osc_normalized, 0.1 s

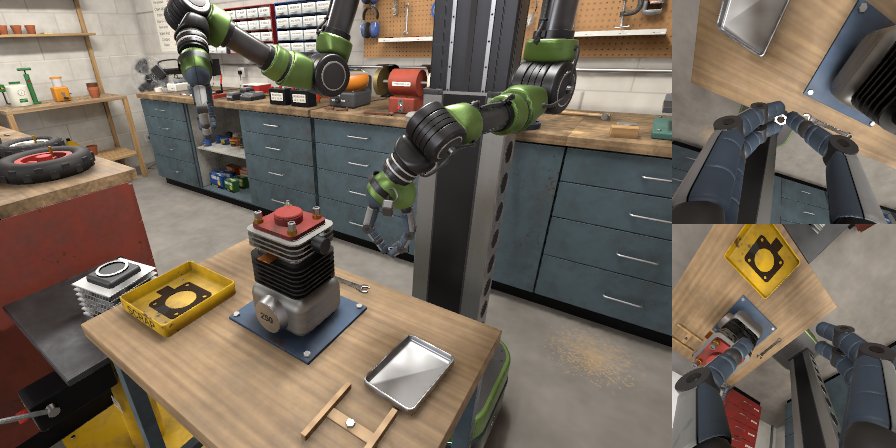R 535 -334 384, 0 0 -100, -59 -81 0, 70, tips 0 -45 145, 12 43 147, -12 43 146. L 450 69 177, 0 0 -100, 36 -93 0, 1, tips 0 10 145, 12 -8 147, -12 -8 147. Base. Camera 1027 395 549, -70 -56 -44, -61 79 -4

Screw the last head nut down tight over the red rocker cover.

[0.000, 0.000, 0.000, 0.000, 0.000, 0.000, -0.12, 0.000, 0.000, 0.000, 0.000, 0.000, 0.000, 0.000, 0.000, 0.000, 0.012, -0.045, 0.065, -0.006, -0.002, 0.021, 1.00, 0.000, 0.000, 0.000, 0.000, 0.000, 0.000, 0.000, 0.000, 0.000, 0.000, 0.000, 0.000]
